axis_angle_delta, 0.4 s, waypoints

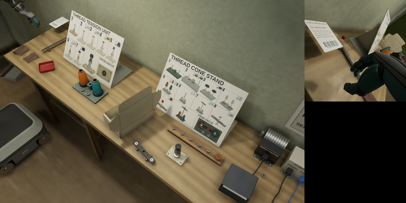R 512 -95 114, 3 -4 -100, 25 -97 4, 28, tips 13 19 104, 20 60 105, 6 60 105. Base. Camera -115 -1604 1108, 48 40 -78, 64 -77 0

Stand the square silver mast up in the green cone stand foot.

position: 5.8 -14.7 -5.7; rotation: 0.13 0.06 -0.99 19.3; gripper: 2.8; index: 0.0 0.0 0.0; middle: 0.0 0.0 0.0
base: 0.0 0.0 0.0
